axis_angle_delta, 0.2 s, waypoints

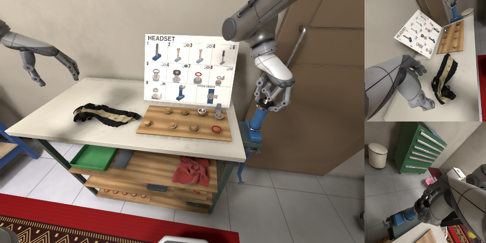R 542 -236 132, 0 1 -100, -79 -61 0, 38, tips 14 22 134, 26 77 136, 6 76 136, -12 47 60. L 554 481 177, 0 0 -100, -64 77 0, 81, tips 11 -2 134, 25 -100 136, 7 -100 135, -11 -100 131. Base. Head 5 42. Camera 137 9 391, 74 6 -67, 9 -100 0

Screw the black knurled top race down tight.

right position: 0.1 0.1 0.1; rotation: -0.02 0.02 1.00 4.8; gripper: 2.6; thumb: 0.0 -0.1 0.1; index: -0.1 0.1 0.0; middle: -0.1 0.0 0.0; ring: 0.0 -0.1 0.0
left position: 0.0 0.0 0.0; rotation: 0.07 0.07 -1.00 0.7; gripper: 8.0; thumb: 0.0 0.1 0.0; index: 0.0 0.0 0.0; middle: 0.0 0.0 0.0; ring: 0.0 0.0 0.0
base: 0.0 0.0 0.0
head: 0.5 -0.5
